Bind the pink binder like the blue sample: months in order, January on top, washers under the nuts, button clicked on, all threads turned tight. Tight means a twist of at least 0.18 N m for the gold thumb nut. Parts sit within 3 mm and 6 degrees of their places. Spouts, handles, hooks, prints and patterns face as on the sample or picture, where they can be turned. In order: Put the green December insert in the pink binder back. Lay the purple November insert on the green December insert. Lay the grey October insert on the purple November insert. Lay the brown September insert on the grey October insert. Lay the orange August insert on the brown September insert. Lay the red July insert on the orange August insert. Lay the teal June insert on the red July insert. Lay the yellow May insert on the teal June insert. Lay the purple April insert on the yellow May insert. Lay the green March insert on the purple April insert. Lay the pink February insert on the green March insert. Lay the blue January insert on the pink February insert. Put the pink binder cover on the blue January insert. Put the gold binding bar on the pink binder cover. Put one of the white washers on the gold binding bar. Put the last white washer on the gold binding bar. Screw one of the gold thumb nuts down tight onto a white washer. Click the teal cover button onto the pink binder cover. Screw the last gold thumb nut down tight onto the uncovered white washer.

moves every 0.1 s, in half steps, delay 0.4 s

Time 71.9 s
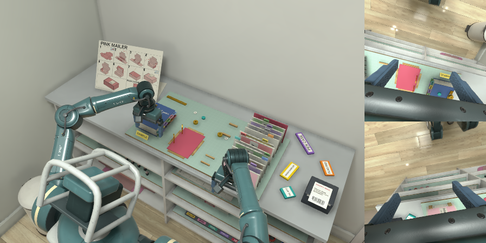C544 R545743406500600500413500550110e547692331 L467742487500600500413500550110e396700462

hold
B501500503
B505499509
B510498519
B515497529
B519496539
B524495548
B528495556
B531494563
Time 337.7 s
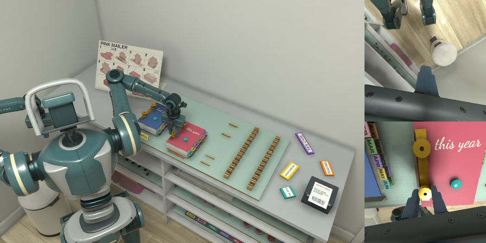C544 R492788528500600500582500443025e422725555 L340773507500600500401500487000e286701458

R502500499499584498500
R502500499499544498500
hold
hold
hold
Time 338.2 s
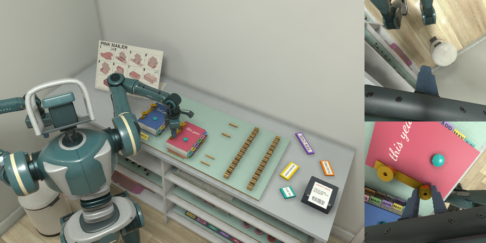C544 R492788528500600500500500400025e422732557 L340773507500600500401500487000e286701458

R502500499499500498511
hold
hold
hold
R500500500500476500500e499488498
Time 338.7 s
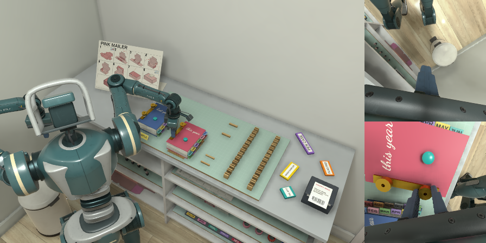C544 R492788528500600500488500401028e422732557 L340773507500600500401500487000e286701458

R500500500500434500500
R498500501500404500500
R500500500498394501500
R500500500498392501500
R500500500500392500500e500470493
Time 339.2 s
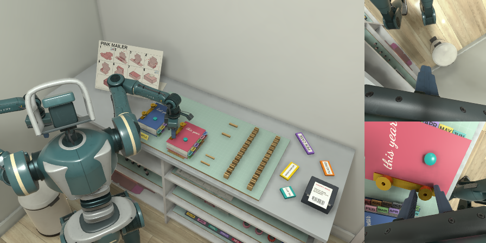C544 R492788528501600500510500400036e422730557 L340773507500600500401500487000e286701458

R500500500500392500500
R500500500500392500500
R500500500500390500500
R498500501500392500500
R500500500500392500500e503468491
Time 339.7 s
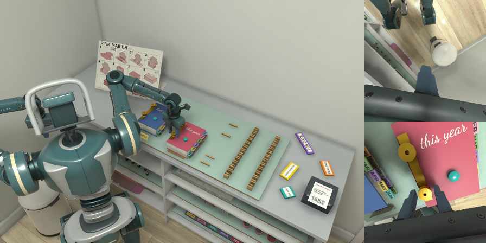C544 R492788528501600500588499452036e422724555 L340773507500600500401500487000e286701458

R500500500498392501500
R500500500498392501500
R500500500500392500500e506466487
R500498500500392500500
R500498500498392501500
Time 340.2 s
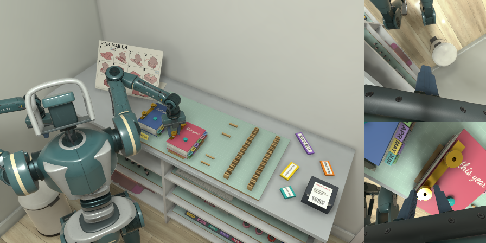C544 R492788528501600500588499547036e423716553 L340773507500600500401500487000e286700458

R501500502498392501500
R500502500500392500500e510462482
R500500500501392502500
R500500500500392500500
R500500500498416501500
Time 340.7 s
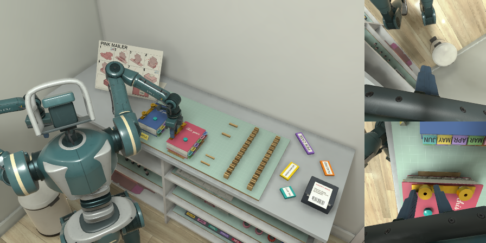C544 R492788528501600500510500599036e424708550 L340773507500600500401500487000e286701458

R498500501498458501500
R500500500500488500500
hold
R500500500500502500464
hold
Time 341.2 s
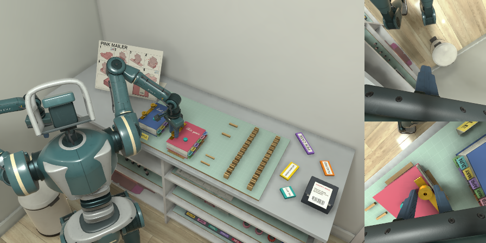C544 R492788528500600500438500578036e427701546 L340773507500600500401500487000e286701458

R500500500500500500500
hold
R500500500500524500500
R500500500500566500500e495518511
R500500500500596500500
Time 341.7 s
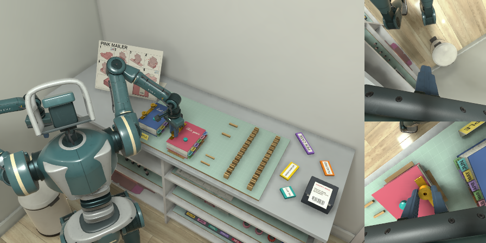C544 R492788528500600500438500578025e427701546 L340773507500600500401500487000e286701458

R500500500502606499500
R500500500501608497500
R500500500499608498500e490532514
R500500500500608500500
R500500500500608500500
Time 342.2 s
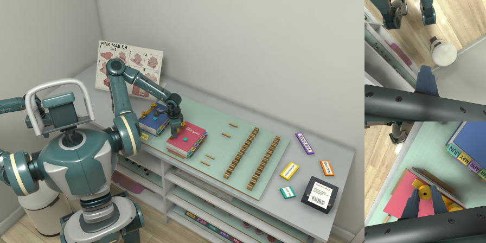C544 R492788528500600500492500600025e425706549 L340773507500600500401500487000e286701458

R500500500499608498500
R500500500499608498500
R501500502500608500500
R501500502502608499500e496522508
R501500502501608497500
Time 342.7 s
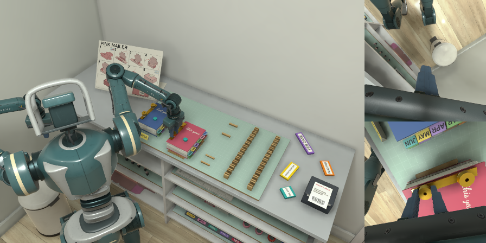C544 R492788528500600500578500562025e423715553 L340773507500600500401500487000e286701458

R501500502499608498500
R501500502499608498500
R503500501501608497500
R503500501501608497500
R503500501499608498500
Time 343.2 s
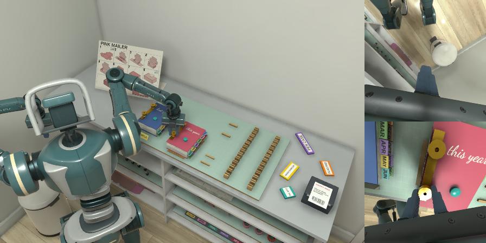C544 R492788528500600500595500470025e422723555 L340773507500600500401500487000e286701458

R503500501499610498500
R503500501499610498500e499518503
R503500501499586498500
R502500499499542498500
R502500499499512498500
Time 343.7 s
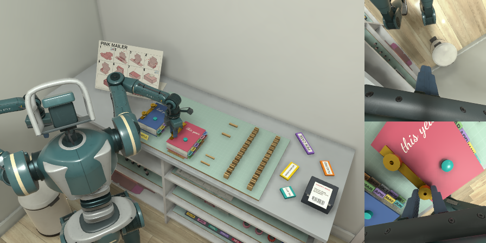C544 R492788528500600500528500404025e422730557 L340773507500600500401500487000e286701458

hold
hold
R502500499499500498511
hold
hold
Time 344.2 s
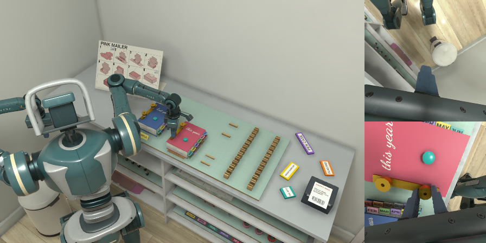C544 R492788528500600500489500401025e422731557 L340773507500600500401500487000e286701458

hold
R500500500500476500500
R500500500500434500500
R500500500500404500500
R500500500500394500500
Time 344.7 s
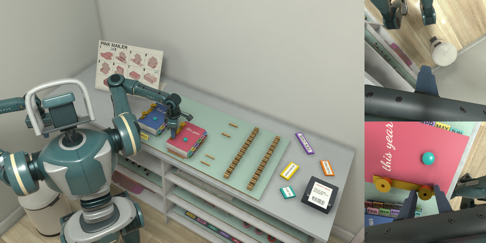C544 R492788528501600500489500401036e422732557 L340773507500600500401500487000e286701458

R500500500500392500500
R500500500500392500500e503472493
R500500500500392500500
R500500500500392500500
R500500500500392500500
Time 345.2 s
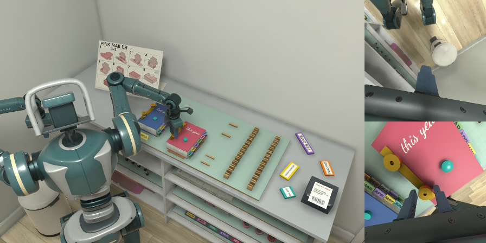C544 R492788528501600500563500423036e422727556 L340773507500600500401500487000e286701458

R500500500500392500500e502470492
R500498500500392500500
R500498500500392500500
R500500500499392498500
R500500500500392500500e504468488
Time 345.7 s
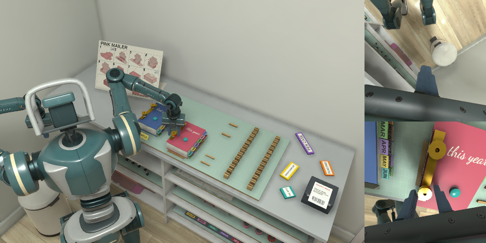C544 R492788528501600501600499509036e423720554 L340773507500600500401500487000e286701458

R500500500498392501500
R500500500498392501500
R501500502500392500500e507464486
R500500500500392500500
R500500500500392500500
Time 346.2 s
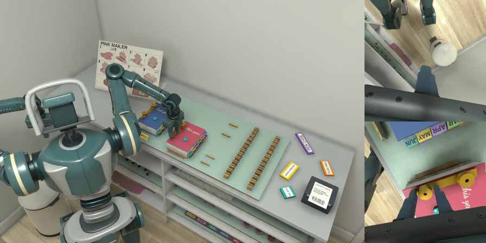C544 R492788528500600500548499588036e424712551 L340773507500600500401500487000e286701458

R498500501500392500500e510462479
R500500500498416501500
R500500500500456500500
R500500500500488500500
hold
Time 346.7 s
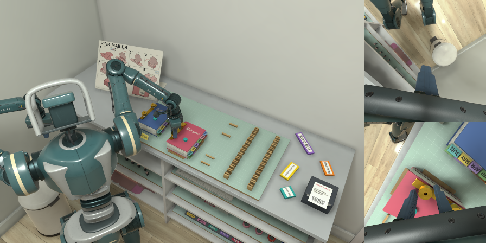C544 R492788528501600500453500588036e426703547 L340773507500600500401500487000e286701458

R500500500500502500464
hold
hold
hold
R500500500500522500500
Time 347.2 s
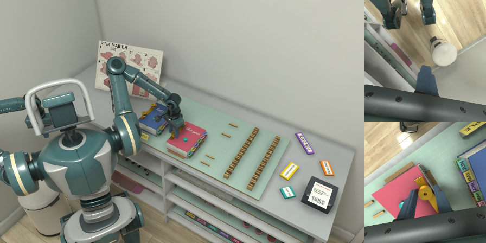C544 R492788528500600500437500578032e427701546 L340773507500600500401500487000e286701458

R500500500500560500500
R500500500500588500500
R500500500500598500500
R500500500500600500500e493530514
R500500500500600500500
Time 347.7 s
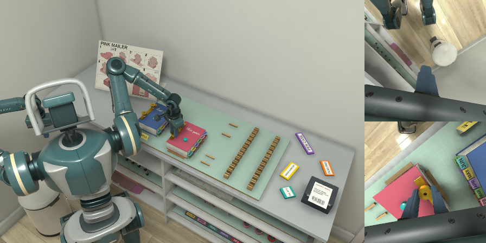C544 R492788528500600500453500588025e426703547 L340773507500600500401500487000e286701458

R500500500500600500500
R500500500500600500500
R500500500500600500500
R500500500500600500500e497524509
R500500500499600498500
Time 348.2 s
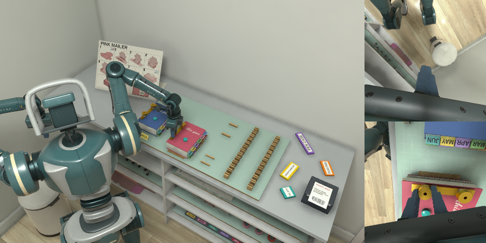C544 R492788528500600500540500592025e424712551 L340773507500600500401500487000e286701458

R500500500499600498500
R500500500500600500500
R501500502500600500500
R501500502500586500500
R503500501500560500500e498506504
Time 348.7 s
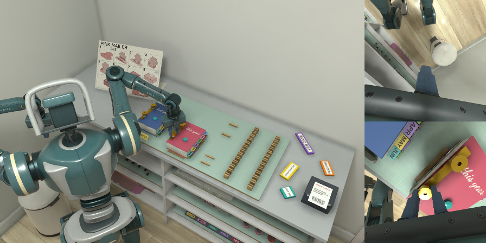C544 R492788528501600500597499525025e423719554 L340773507500600500401500487000e286701458

R503500501500542500500
R503500501500536500500
R503500501499536498500
R503500501499536498500
R503500501500534500500
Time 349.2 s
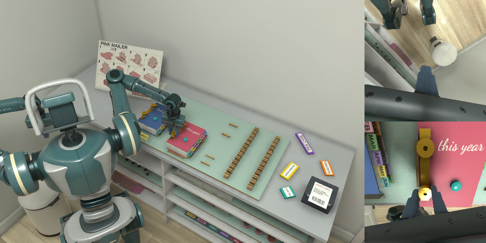C544 R492788528500600500592500461025e422723555 L340773507500600500401500487000e286701458

R503500501499534498500
R503500501499534498500
R503500501500536500500
R503500501499528498500
R503500501499514498500
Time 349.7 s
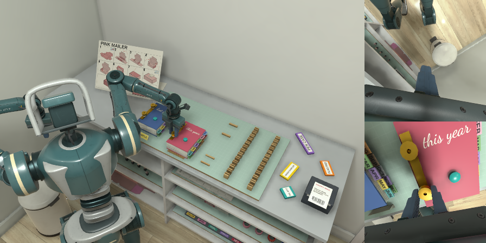C544 R492788528500600500575500434025e422726556 L340773507500600500401500487000e286701458

hold
hold
R503500501499514498500
R503500501499526498500
R502500499499532498500
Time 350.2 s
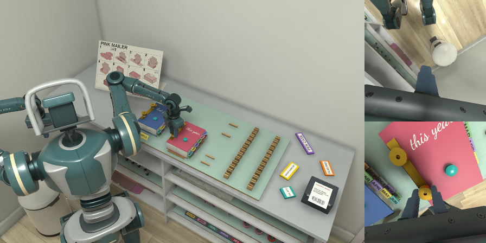C544 R492788528500600500562500421025e422727556 L340773507500600500401500487000e286701458

R502500499499532498500
R502500499499532498500
R503500501499530498500
R502500499500522500500
hold
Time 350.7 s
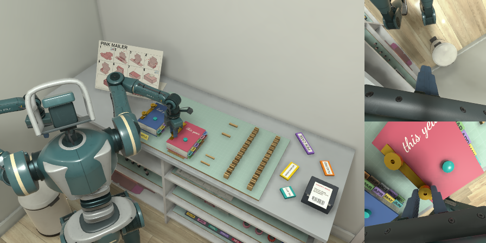C544 R492788528500600500544500410025e422729556 L340773507500600500401500487000e286701458

hold
hold
hold
R500500500500504500510
hold
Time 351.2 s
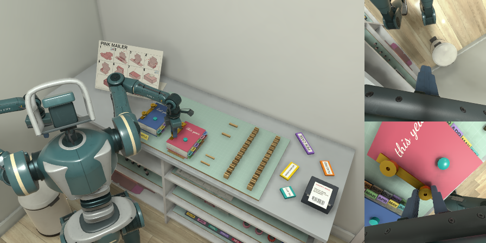C544 R492788528500600500533500406025e422730557 L340773507500600500401500487000e286701458

hold
R500500500
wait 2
R500484500
R500470500
R503472505500498500500
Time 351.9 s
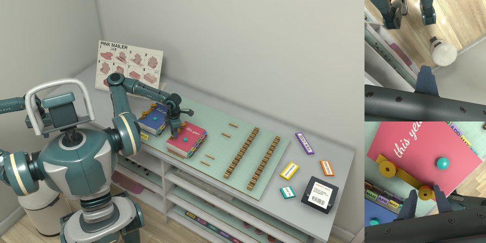C544 R492788528500600500531500405035e422730557 L340773507500600500401500487000e286701458

R509482513500494500500
R519492528500484500500
R528498542500474500500
R535502553500468500500
R537502557500466500500
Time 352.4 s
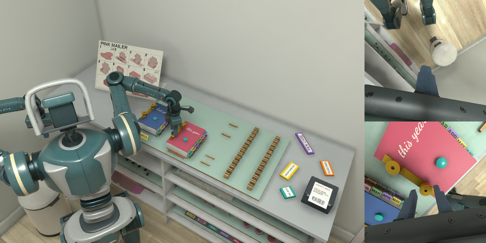C544 R493783529501600500533499406035e422727556 L340773507500600500401500487000e286701458

R532500548500472500500e518490502
R523502535502480499500
R512512518502488499500
R504522507
R501526502
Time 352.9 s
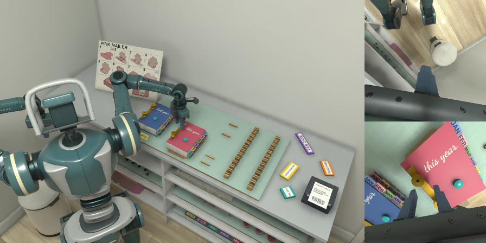C544 R501783542500600499556499417035e427726557 L340773507500600500401500487000e286701458

R500522500
R499514498
hold
R500500500
R500500500500500500465
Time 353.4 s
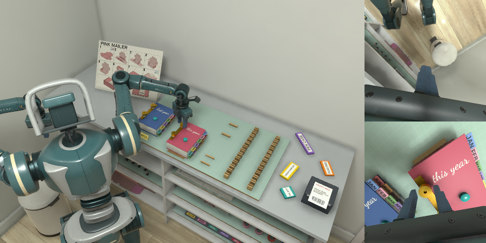C544 R503788545501600500561499420035e428728558 L340773507500600500401500487000e286701458

hold
R500500500
hold
hold
hold
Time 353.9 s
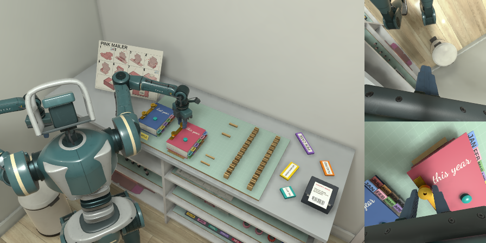C544 R503789544501600500561499420026e428728558 L340773507500600500401500487000e286701458

R500500500500512500500
R500500500500524500500
R500500500500530500500
R500500500500532500500
R500500500500522500500
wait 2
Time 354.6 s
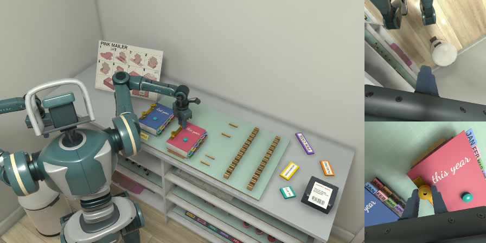C544 R503789545501600500554500416026e428729558 L340773507500600500401500487000e286701458

R500500500500504500510
hold
hold
hold
hold
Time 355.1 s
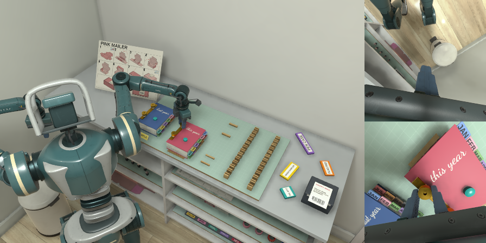C544 R503789545501600500544500410026e428730558 L340773507500600500401500487000e286701458

hold
R500484500
R500468500500500500524
R504454502500496500500
R511446505500492500500
R520438508500484500500
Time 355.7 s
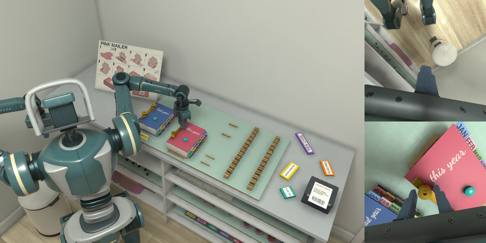C544 R503788545501600500543500410036e428729558 L340773507500600500401500487000e286701458

R527434511500478500500e524458493
R529430512500474500500
R528432513500474500500
R521450510500480500500
R513470506500488500500
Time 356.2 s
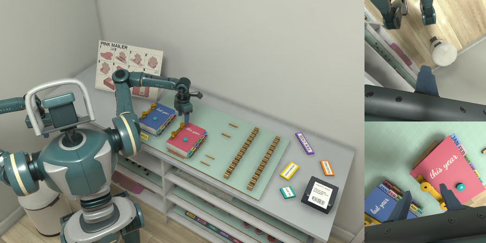C544 R506774546501600500550499414060e431722557 L340773507500600500401500487000e286701458

R507486503500494500500
hold
hold
hold
hold
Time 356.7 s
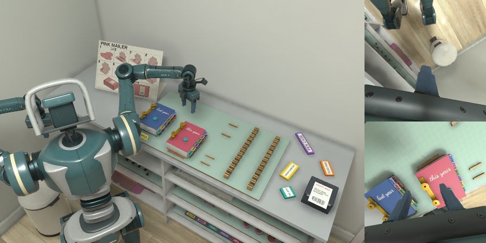C544 R511761548501600500564499423060e436715556 L340773507500600500401500487000e286701458

hold
hold
hold
hold
hold
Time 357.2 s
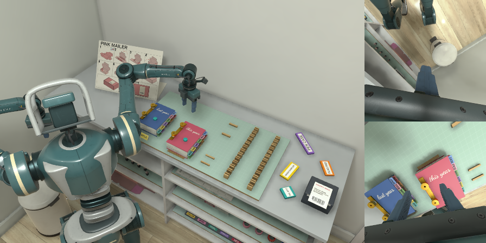C544 R511761548501600500565499424060e436715556 L340773507500600500401500487000e286701458

hold
hold
hold
hold
hold
